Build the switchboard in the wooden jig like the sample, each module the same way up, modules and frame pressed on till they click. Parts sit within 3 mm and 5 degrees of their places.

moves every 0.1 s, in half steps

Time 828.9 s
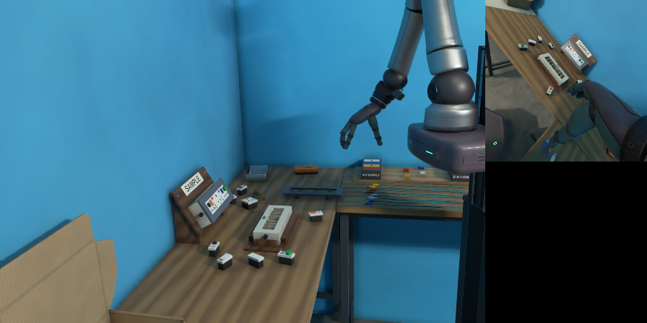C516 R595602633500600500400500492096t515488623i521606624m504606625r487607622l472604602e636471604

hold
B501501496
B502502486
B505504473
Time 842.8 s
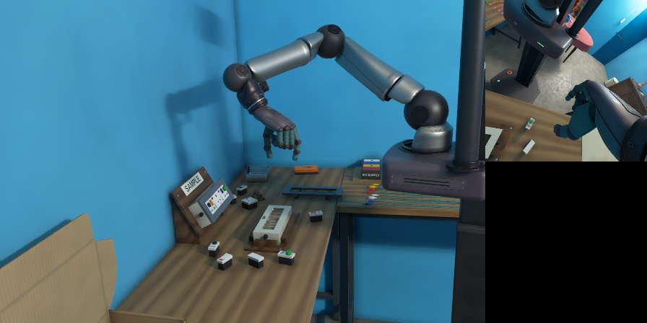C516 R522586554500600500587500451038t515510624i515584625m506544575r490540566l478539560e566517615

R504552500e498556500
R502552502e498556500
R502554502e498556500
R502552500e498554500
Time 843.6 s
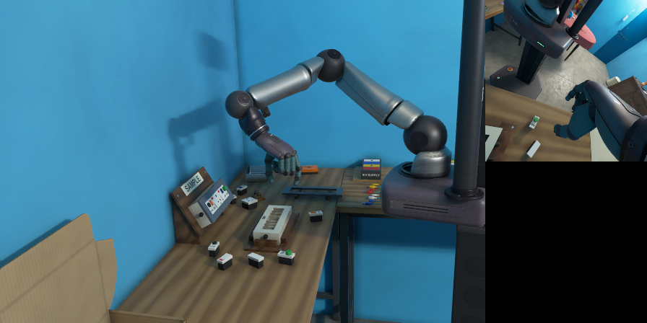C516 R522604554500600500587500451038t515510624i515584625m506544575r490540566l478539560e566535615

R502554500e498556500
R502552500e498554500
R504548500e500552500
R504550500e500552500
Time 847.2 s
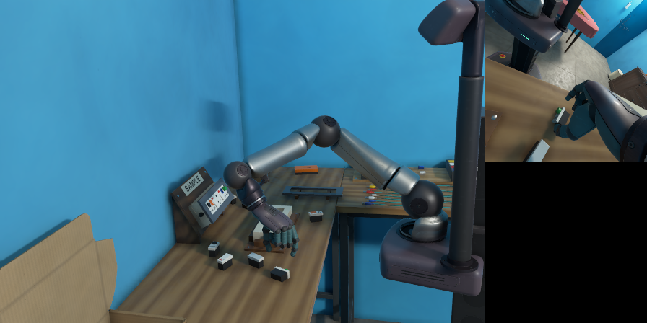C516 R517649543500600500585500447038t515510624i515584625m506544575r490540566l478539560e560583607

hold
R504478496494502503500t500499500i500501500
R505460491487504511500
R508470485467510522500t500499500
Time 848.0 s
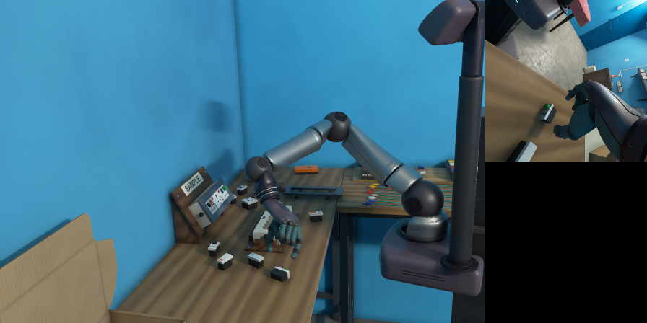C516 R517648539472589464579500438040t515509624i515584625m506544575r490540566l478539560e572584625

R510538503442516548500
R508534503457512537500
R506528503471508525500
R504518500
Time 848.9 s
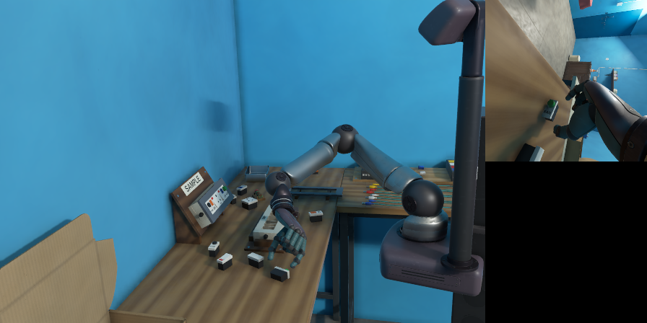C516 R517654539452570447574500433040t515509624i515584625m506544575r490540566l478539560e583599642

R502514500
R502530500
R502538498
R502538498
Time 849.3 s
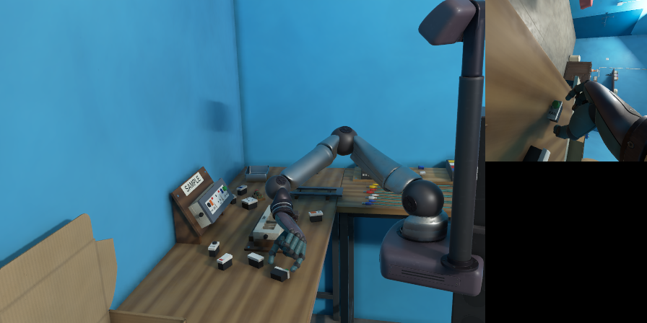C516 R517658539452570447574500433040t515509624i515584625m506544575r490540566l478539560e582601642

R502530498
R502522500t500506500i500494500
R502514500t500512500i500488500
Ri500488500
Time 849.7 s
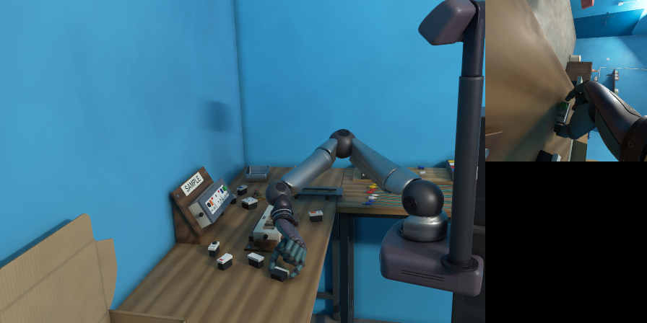C516 R517662539452570447574500433032t515514624i515579625m506544575r490540566l478539560e581603642

Rt500510500i500493500
Rt500498500i500499500
Rt501503499i501493499m500500498r500500499l501500499
Rt501509498i502487497m500500497r500500497l501500497
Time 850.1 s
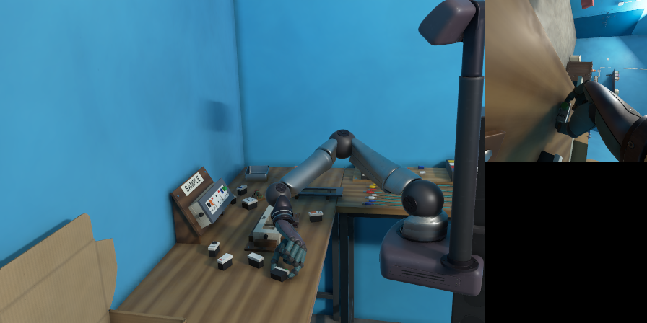C516 R517663539452570447574500433027t515517624i515575626m506544574r490540566l479539560e581604642

Rt501513498i502485497m500500497
Rt501513498i501487498m500500497r500500497l501500497
Rt501515498i501487498m500500497r500500497l501500497
R502496500m500500497r500500497
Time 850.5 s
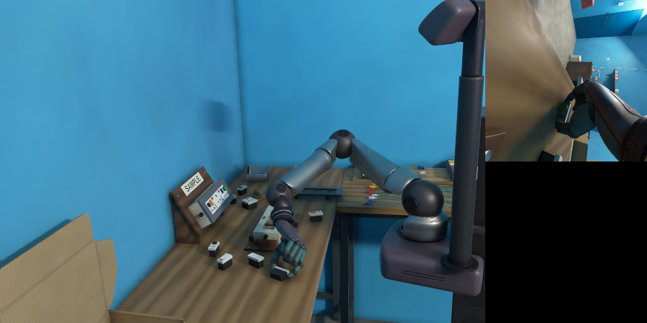C516 R517663539452570447574500433025t515518624i515573625m506544570r490540563l479539556e581604642

R502478500i502486497m500500497r500500497l500500498
R502460498502502498500m500500497r500500497l500500498
R500456496514516487500
R501462494525530475500m500500497r500501497l500501498
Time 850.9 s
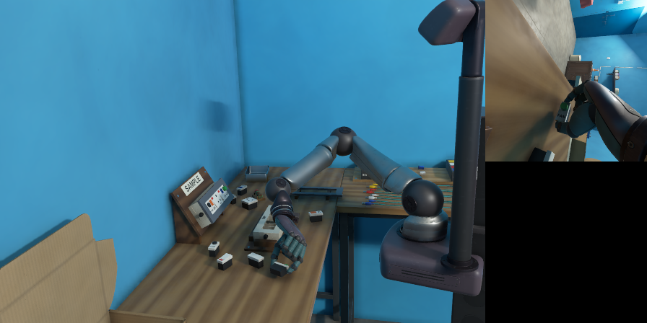C516 R517658539452572449573500431025t515518624i515573625m506544567r491540559l479539554e582599641

R499472492532542464500
R499478492533548456500
R497480492532550453500m500501498r499501499l500501499
R495482491530550451500
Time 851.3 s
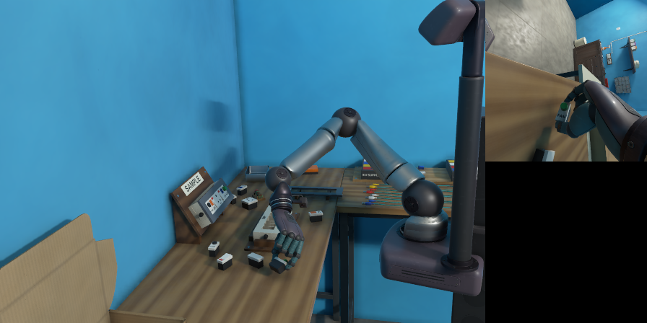C516 R517655538462589476553499415025t515518624i515573625m506544564r490541557l479540552e581580629

R493484491526550449500
R491486493522550446500r500501499l500501499
R491486493516550446500
R491488495512550445500
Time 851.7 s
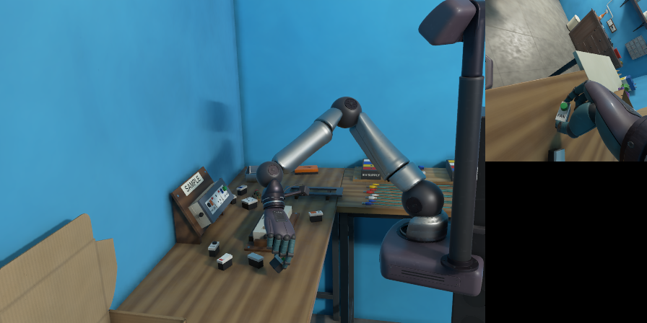C516 R517654538487599496527500404026t515518624i515573625m506545563r490542556l478542551e578571615

R489490495509550443500
R487494494507548442500
R487498494503548442500
R486502496499548443500
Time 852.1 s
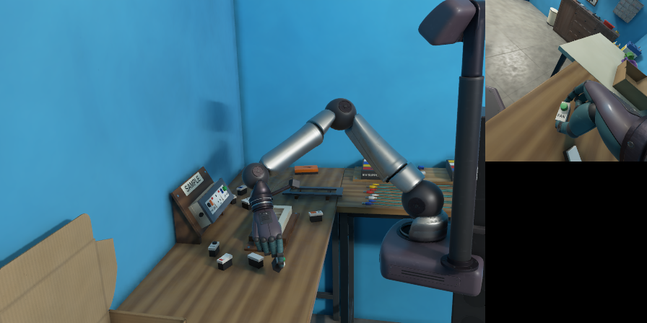C516 R515653537520598499498500400026t515518624i515573625m506545563r490542556l478542551e572571609

R488506499493550443500
R490510501488550444500
R492514503486548446500
R494516503484544450500
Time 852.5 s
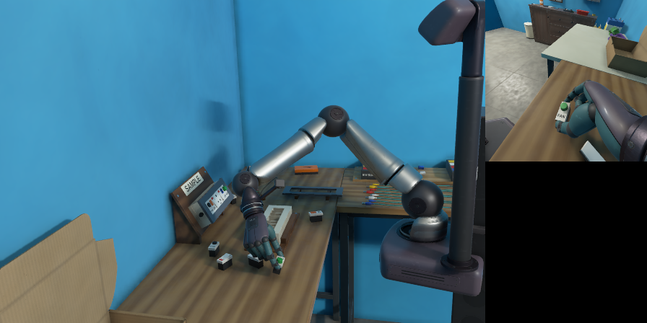C516 R514654536548586484470500405026t515518624i515573625m506545563r490542556l478542551e567577610

R496518504486534462500
R498520504491522477500
R502520502
R502520500t502515497r500501500
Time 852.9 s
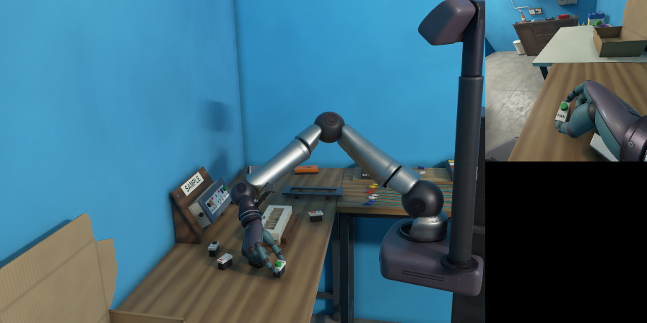C516 R514657536559575471456500410026t515518624i515573625m506545563r490542556l478542551e564581613

R502514500
hold
hold
hold
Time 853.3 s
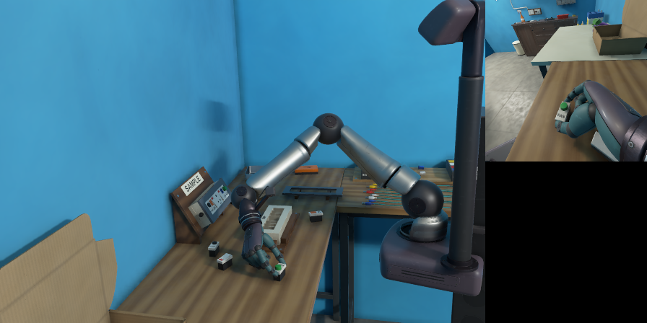C516 R514659536559575471455500411025t516518624i515573625m506545563r490543556l478542551e564582613

Rt501511498i501489498
Rt500504500i500496500
Rt500499500i500501500
Rt500497500i500503500
Rt500495500i500505500
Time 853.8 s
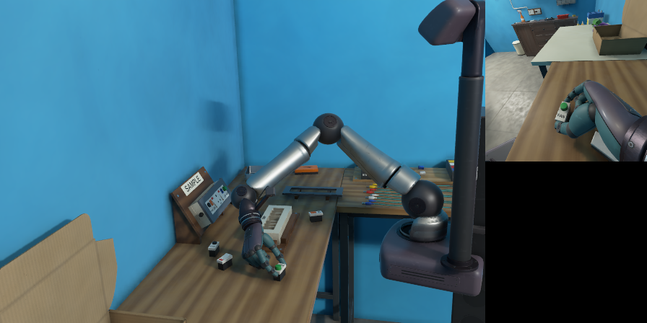C516 R514659536559575471455500411028t516516624i515575626m506545563r490543556l478542551e564582613

Rt500490500i500512500m500499505r500499502l500498504
Rt499493500i500509500m500498507r500498506l500499503
Rm500498508r500499505l501498506
Rm500500506r500499503
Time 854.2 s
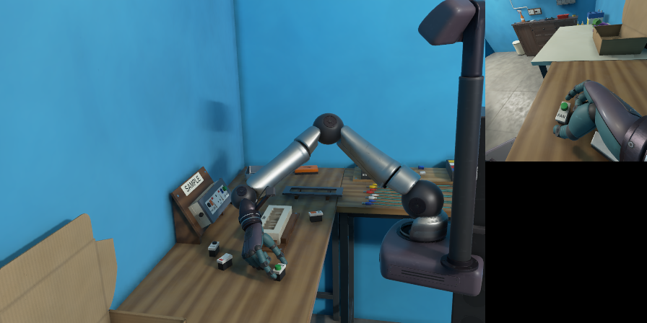C516 R514659536559575471455500411040t515508624i515585626m506543570r490541561l478540554e564582613

R502498500498500500500m500501504r500500502l500500503
Rt500501500r500500502l500500502
R502494500t500501500r500500502l500500502
R504486500m500500501r500500502
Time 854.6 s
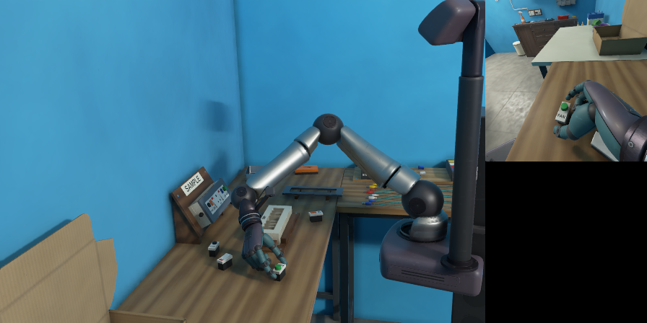C516 R514659536559575470455500411041t515509624i515585626m506544573r490541563l478539558e564583613

R504464500504500504500r500500502
R504442500507500511500r500500502
R506438499516500532500
R510444497526500553500r500499501
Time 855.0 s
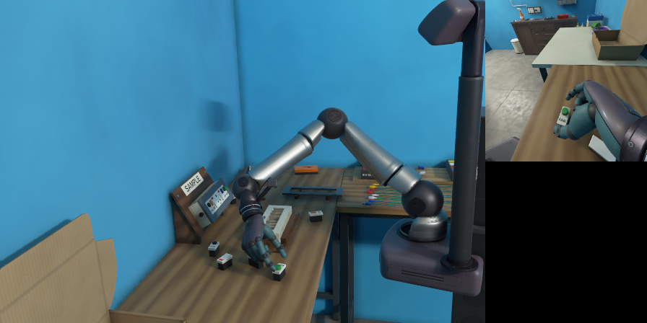C516 R514651536554580473455500411040t515509624i515585626m506544574r490541565l478539559e568576612

R515456496533500566500
R513464495533500566500l500500501
R510474497528500554500
R508482499520500539500
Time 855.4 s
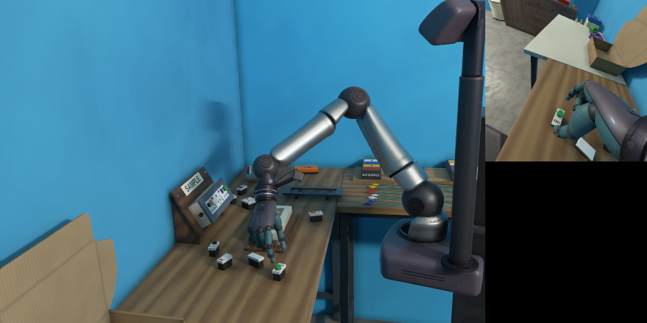C516 R514646536522597489455500411040t515509624i515585626m506544574r490540566l478539560e584561606

R506488501
R504494500
hold
hold
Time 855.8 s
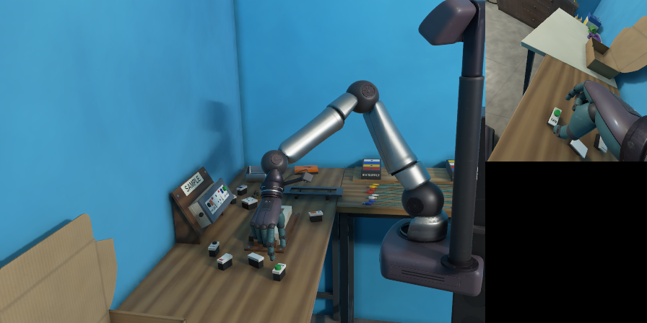C516 R514645536513599493455500411040t515509624i515585626m506544574r490540566l478539560e588557603

R504508498505500511500
R506516499510502519500t500505500i500495500m500500499r500500499l501500499
R508520499511502523500t500501500i500500499m499500500r500501500l501500500
R508518499510502519500t500506500i500495500m500500499r500500499l500500499
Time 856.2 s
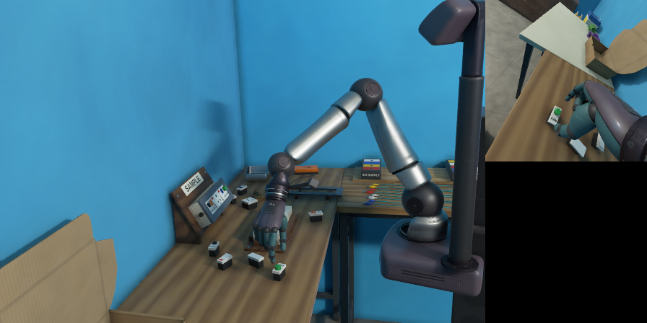C516 R515647536504600498454500411037t515511624i515583625m506544574r490540566l479539559e590556602

R506512501507500513500t500499500i500501500m500500501r500500501l500499500
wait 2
R502498500
Rl500501500
hold
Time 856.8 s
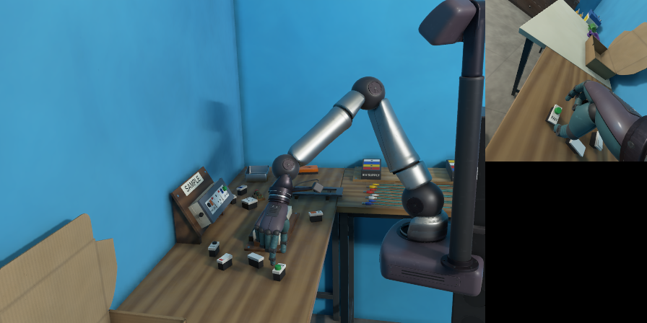C516 R514649536500600500454500411038t515511624i515583625m506544575r490540566l479539559e591555601

R502512500
R504536500
R504550500
R504544500
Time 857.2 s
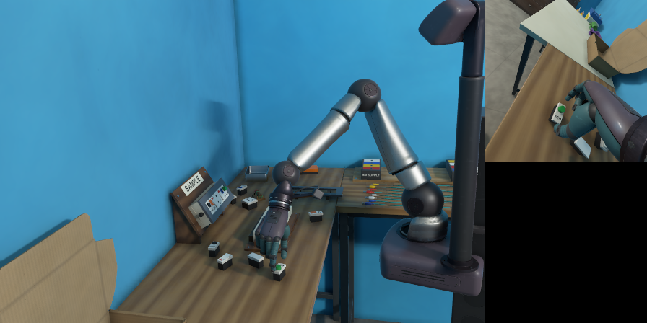C516 R515654536500600500454500411038t515510624i515583625m506544575r490540566l479539559e589556602

R502528500
R502516500
R502510502t500512500i500488500
R502508502
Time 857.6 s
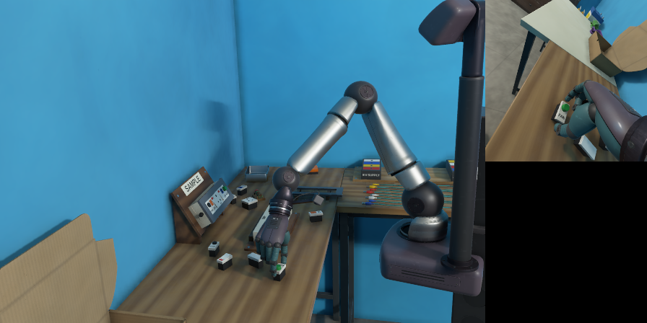C516 R514658536500600500454500411030t515515625i515577626m506544575r490540566l479539559e586558602

Rt500511500i500488500
Rt500501499i500497499m500500499r500500499
Rt501506499i501493499m500500498r500500498l500500498
Rt501511498i502488498m500500497r500500497
Rt501512498m500500497r500500497l501500497
Rt501514498i501487498m500500497r500500497
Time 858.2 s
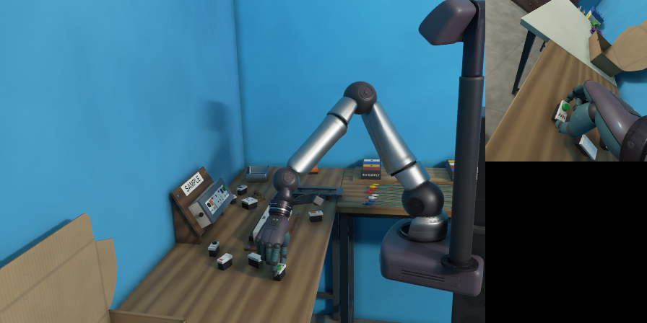C516 R514658536500600500454500411025t515518624i516574625m506544572r490540564l479539557e586558603

R504496500i501487497m500500497r500500497l501501498
R504478500m500500497r500500497l500500498
R504452502500502500500m500500497r500500497l500500498
R503414510500514500500
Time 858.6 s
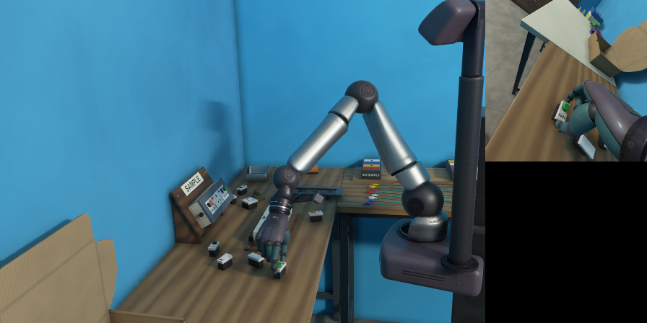C516 R515655536500600500454500411025t515519624i515573625m506544568r491540560l479540555e588557602

R505392527500526500500m500500497r500501497l500501498
R507402565500538500500
R510430602500546500500m500500497l500501498
R513462630498554500500r499501498l500501498
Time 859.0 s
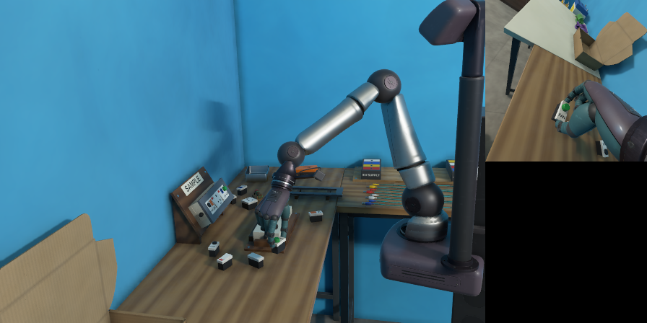C516 R515640545500600500439500421025t515519624i515573625m506544565r491541558l479541553e604549596

R514484643498558500500
R515494647500562500500m500501499r499501499
R515498647500564498500
R515500645502564498500m500501499r500502499
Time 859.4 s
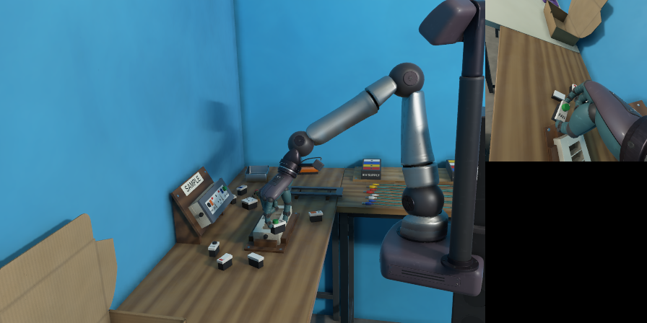C516 R517638568500600499415500447025t515519624i515573625m506544563r490542556l478542551e617545589

R513500645500564500500
R513500645502564500500
R515498647500564500500
R515498647502562500500
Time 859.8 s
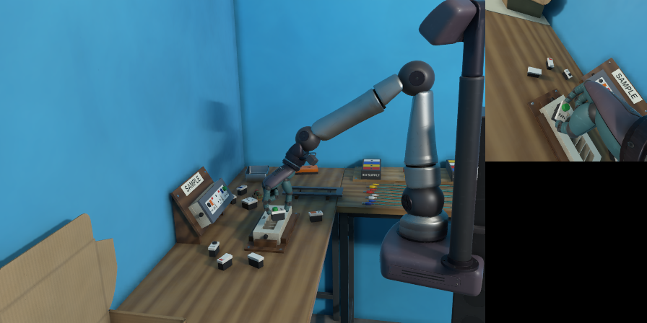C516 R519638592500600499402500481025t515519624i515573625m506545563r490543556l478542551e620544583

R515498649500560500500
R513498648502556500500
R513500645500552500500
R512510624502542500500
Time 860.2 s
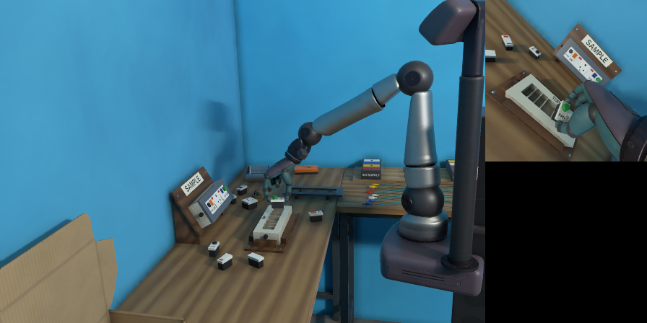C516 R521638617500600499401500514025t515519624i515573625m506545563r490543556l478542551e620544585

R511522596502530500500
R507528557502518498500
R505528529
R503520508
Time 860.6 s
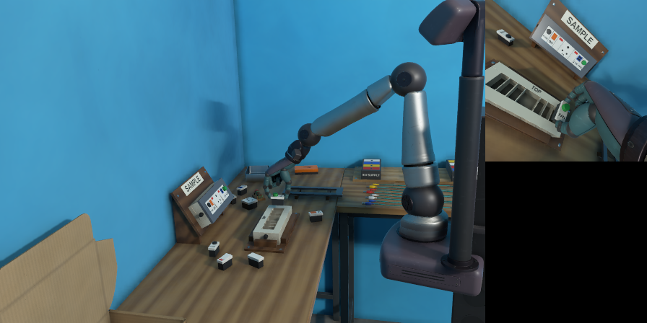C516 R522642630500600499404501528025t515519624i515573625m506545563r490543556l478542551e617545591

hold
hold
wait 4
R500498500
hold
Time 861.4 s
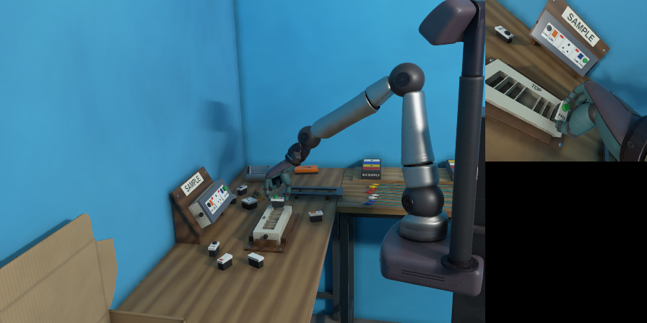C516 R522643630501600500404501528025t515519624i515573625m506545563r490543556l478542551e616546591

hold
hold
hold
R502502498
R502504500
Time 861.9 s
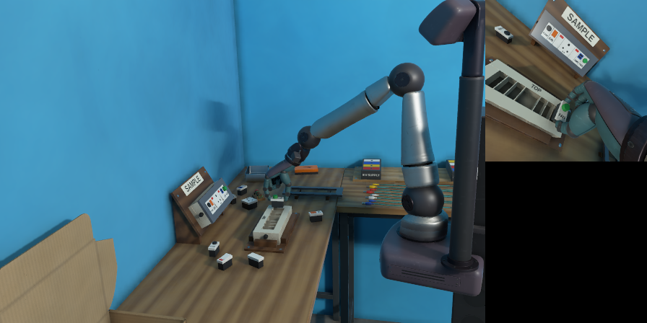C516 R522644630501600500404501528025t515519624i515573625m506545563r490543556l478542551e616546591

R502508500
R502512500
R502514500
R502514500
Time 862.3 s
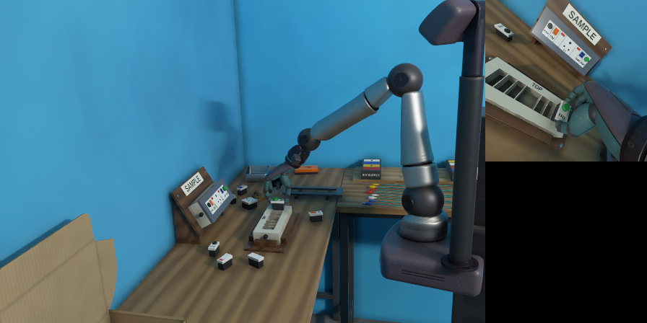C516 R522646630501600500404501528025t515519624i515573625m506545563r490543556l478542551e616546593

R502512500
R502512498
R502514498
R502514500
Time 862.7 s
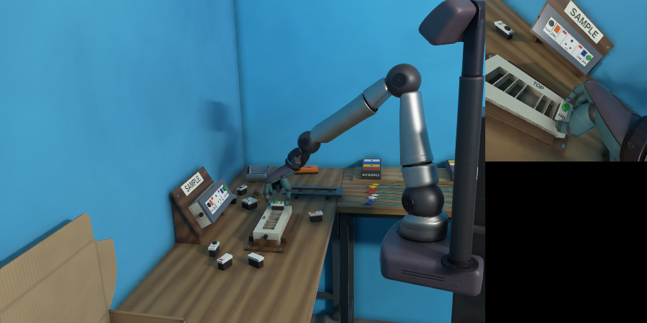C516 R522648630501600500404501528025t515519624i515573625m506545563r490543556l478542551e615546594

R504514500
R504514500
R504514498
hold
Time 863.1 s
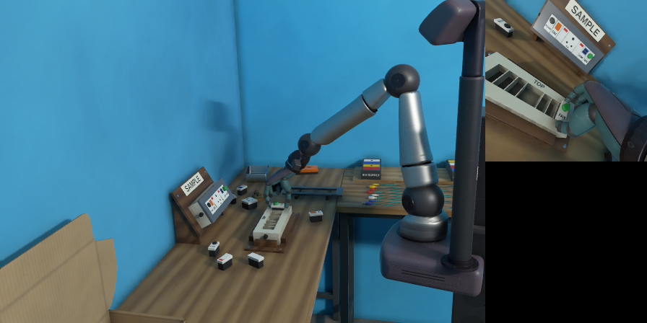C516 R522650630501600500404501528025t515519624i515573625m506545563r490543556l478542551e614547595

hold
R502502500
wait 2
Rt500507499i500494499
R502498500t500501500i500500501
R502490500t500498500i500502500
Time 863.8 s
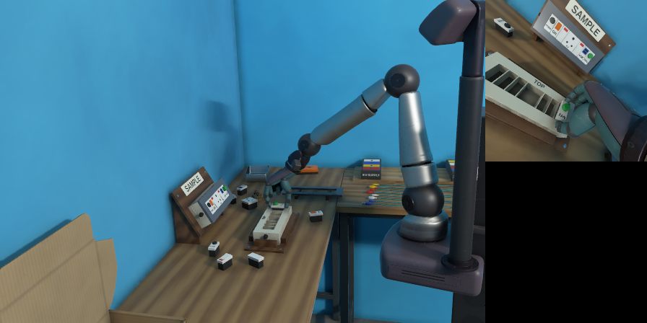C516 R522650630501600500404501528027t515518624i515575626m506545563r490543556l478542551e614547595

R502480500t500499500i500501500
R498464500t500497500i500502499
R494452501500500502500t500495500i500504500m500500501r500500501
R477458505i500505500m500499505r500499502l501498503
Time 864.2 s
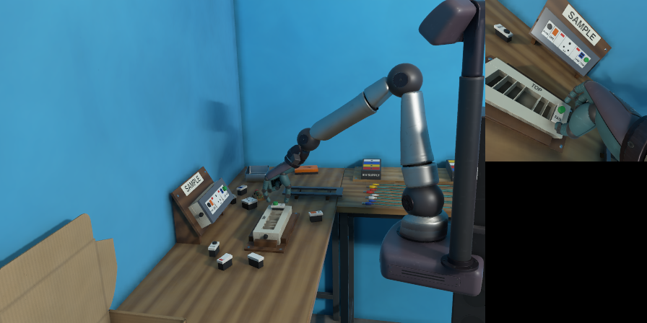C516 R521644630500600500404500528032t515514624i515578625m506545563r490543556l478542551e616546593

R462474512t500497500m500498507r500498506l500498505
R452492513i500502500m500498508r500499504l500499504
R454502513m500500506r500499506l500499502
R469510508m500501504r500499505l500500502
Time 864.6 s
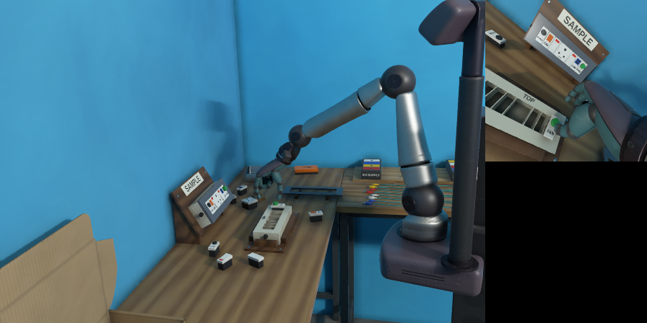C516 R514643632500600500404500528035t515512624i515581625m506543572r490541562l478539556e612547596

R485516504
R496526502l501500502
R500532500m500500501r500500501l501500502
R502536500r500500501
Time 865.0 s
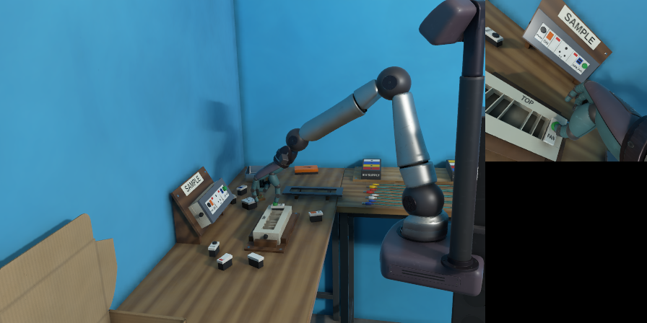C516 R512646633500600500404500528036t514511624i515581625m506544574r490540566l479539558e609548598

R502540498l500500502
R504538498t501502500
hold
R504524498t502504501
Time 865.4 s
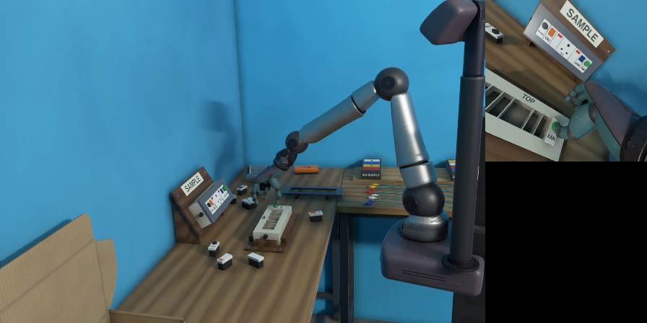C516 R512648633501600500404501528037t514510623i515581625m506544574r490540566l479539560e608549599

Rt502504501
hold
Rt503505501
R502510504500498504500
R498486514502496504500t503506502
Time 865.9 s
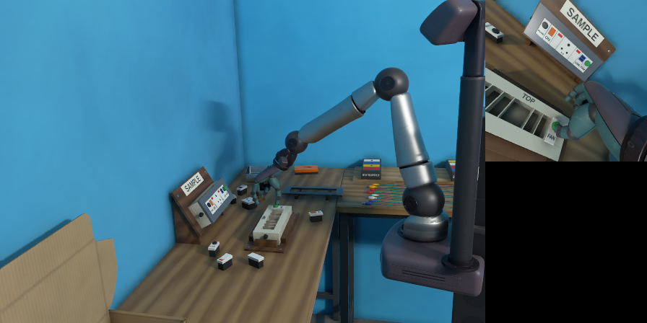C516 R512648633502600500404502528036t514511624i515581625m506544574r490540566l479539560e608549599

R489472541506488503500t503503502i500503500
R477468580516472502500
R467474609524458501500i500502500
R466486621528446499500t498498499e499556611
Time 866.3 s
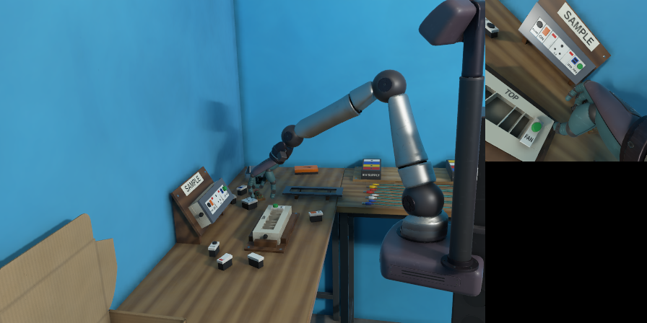C516 R509644643501600507401500515035t517514626i515583625m506544574r490540566l479539560e608552606

R468494623532440502500t498497499
R470498619534438504500
R472498618535436508500
R472500616535436510500
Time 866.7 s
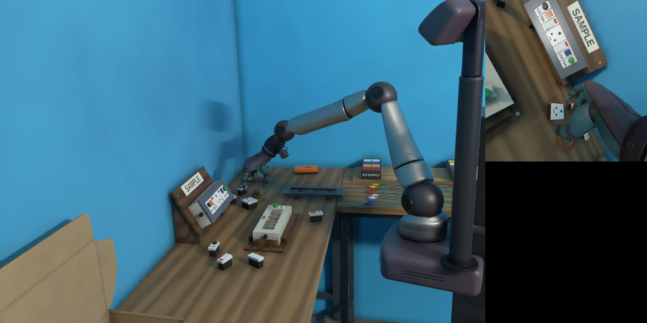C516 R502643666493596526403500476038t515511625i515583625m506544574r490540566l479539560e608568630

R472500616535434514500
R474502616532434516500
R474502620532436518500
R474502624530438522500
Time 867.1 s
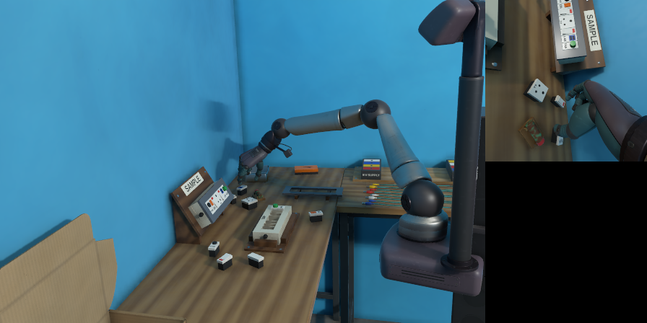C516 R497643687473589537419499442038t515511625i515583625m506544574r490540566l479539560e607587645

R474508622526444521500
R475520610520452518500
R482530584515464514500
R490536549509478509500
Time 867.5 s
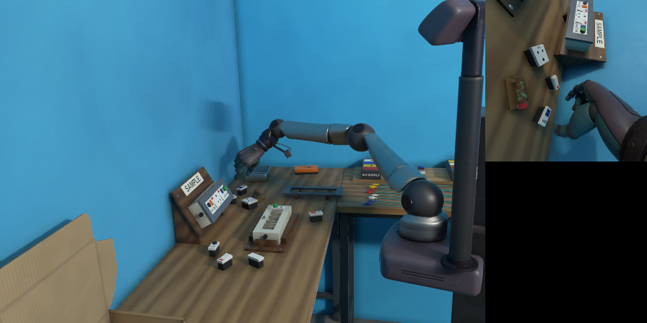C516 R492645703455582537436499423038t515511625i515583625m506544574r490540566l479539560e597603650

R497528522505488507500
R501516506
hold
hold
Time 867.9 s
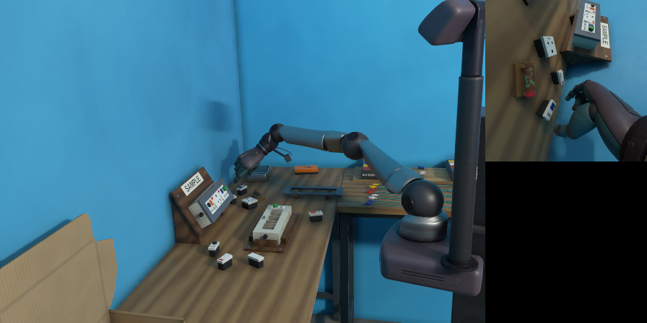C516 R491649705451580536440499420038t515511625i515583625m506544574r490540566l479539560e594608650

hold
hold
R502522498
R502544498
R502548498
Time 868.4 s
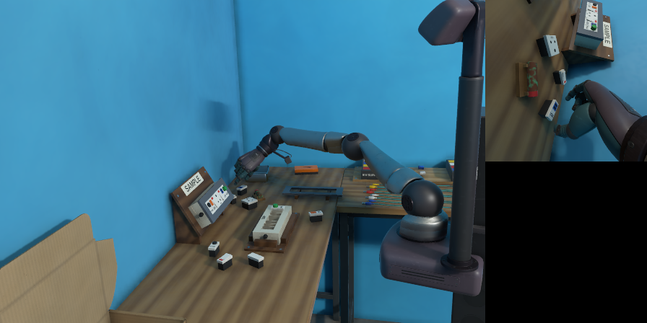C516 R491652706451580536440499420038t515511625i515583625m506544574r490540566l479539560e595609651

R500534498502500500500
R500520498
R502514498t500506500i500494500
R502508498t500512500i500487500
